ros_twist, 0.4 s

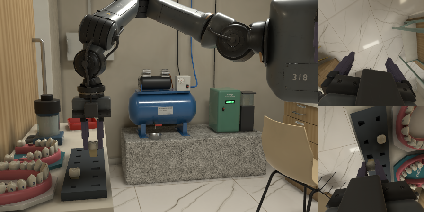R 321 -554 89, 0 0 -100, 54 -84 0, 26. L 321 12 320, 0 0 -100, 0 -100 0, 94. Base. Camera 1015 -56 333, -90 -40 -17, -41 91 0

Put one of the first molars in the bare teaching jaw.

right_twist: {linear: {x: 0.057, y: -0.170, z: 0.058}, angular: {x: -0.01, y: -0.01, z: -1.21}}
right_gripper: {position: 0.016}
left_twist: {linear: {x: 0.000, y: 0.000, z: 0.000}, angular: {x: 0.00, y: 0.00, z: 0.00}}
left_gripper: {position: 0.094}
cmd_vel: {linear: {x: 0.000, y: 0.000}, angular: {z: 0.000}}
